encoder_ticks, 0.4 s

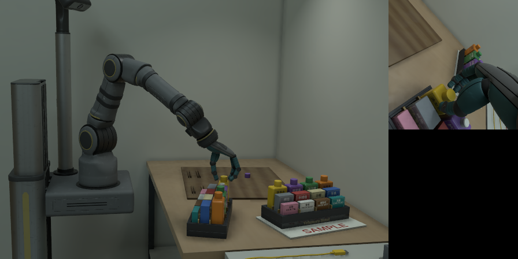R joints 48 17 -2 102 41 41 -72, 425 -294 112, 0 1 -100, 100 -7 0, 30, tips 12 18 105, 18 61 105, 3 61 105. Torso joints 517. Base. Camera 70 -1605 470, 19 97 -16, 98 -19 2
2593,2237,2031,3209,2515,2519,1232,30,12,18,105,18,61,105,3,61,105,517,0,0,2048

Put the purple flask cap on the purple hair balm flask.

2576,2214,2029,3193,2488,2547,1273,31,12,18,105,18,61,105,3,61,105,517,0,0,2048
